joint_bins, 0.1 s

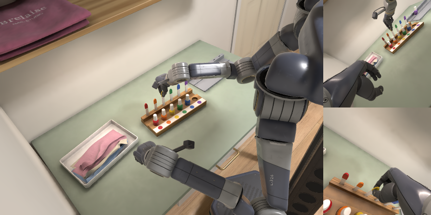R joints -9 40 -39 69 -15 -85 69, 585 -15 114, 9 -3 -100, 90 -42 9, 0, tips 15 40 124, 16 54 125, 7 45 63, -11 43 56, -22 41 51. L joints 106 40 -82 108 69 -76 -39, 394 349 158, 8 -4 -100, -86 50 -9, 21, tips 15 -28 124, 23 -65 125, 6 -65 125, -10 -40 66, -21 -39 59. Torso joints 615. Base. Camera 64 702 895, 43 -57 -70, -84 -53 -8

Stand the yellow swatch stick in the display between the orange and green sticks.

128 127 128 127 127 130 129 0 128 128 128 128 128 128 128 128 128 128 128 128 128 128 128 128 128 128 128 128 128 128 57 128 128 128 128 128 128 128 128 128 128 128 128 128 128 128 128 128 128 128
